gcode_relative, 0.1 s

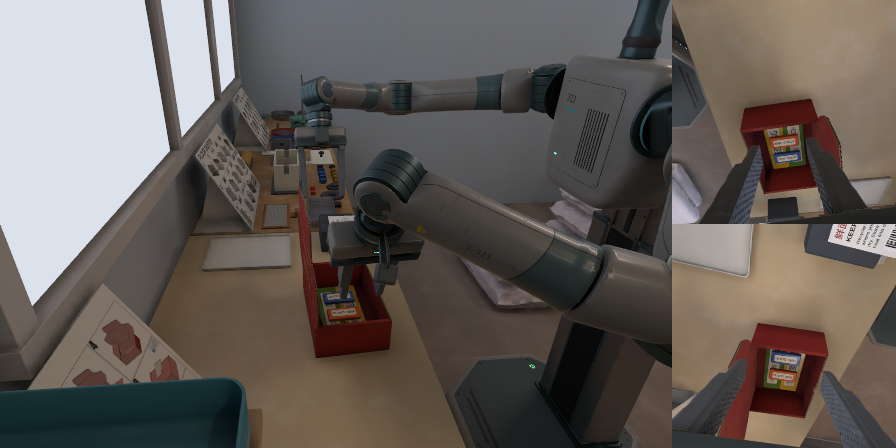R 692 -133 237, -4 45 -89, -100 -9 0, 84. L 654 288 234, 3 -46 -89, 100 9 -1, 50. Base. Camera 753 860 644, -8 -89 -45, -100 9 1

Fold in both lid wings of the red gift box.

T1 G91 G1 X9.5 Y2.6 Z1.4 A0.3 B0.2 C0.0 S84.2
T2 G91 G1 X10.2 Y-1.3 Z1.8 A-0.5 B0.1 C0.0 S50.3
